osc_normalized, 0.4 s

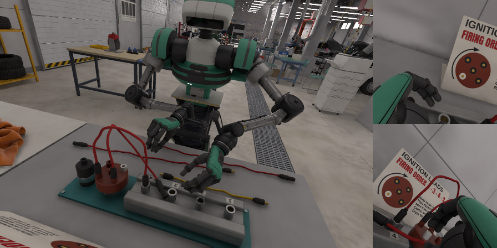R 523 -30 138, 64 -26 -72, 70 -20 69, 23, tips 15 28 124, 24 66 125, 6 66 126, -10 41 66, -22 39 60. L 609 111 129, 35 -72 -60, -90 -44 0, 32, tips 15 -23 125, 24 -70 125, 6 -70 125, -10 -40 66, -22 -39 60. Base. Camera 989 176 523, -86 -19 -48, -28 95 11

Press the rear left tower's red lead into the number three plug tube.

[0.168, -0.018, -0.153, -0.008, 0.000, 0.102, 0.53, 0.000, 0.000, 0.000, 0.000, 0.000, 0.000, 0.000, 0.000, 0.000, 0.000, 0.000, 0.000, 0.000, 0.000, 0.000, 0.000, 0.000, 0.000, 0.000, 0.000, 0.000, 0.33, 0.000, 0.000, 0.000, 0.000, 0.000, 0.000, 0.000, 0.000, 0.000, 0.000, 0.000, 0.000, 0.000, 0.000, 0.000, 0.000, 0.000, 0.000]
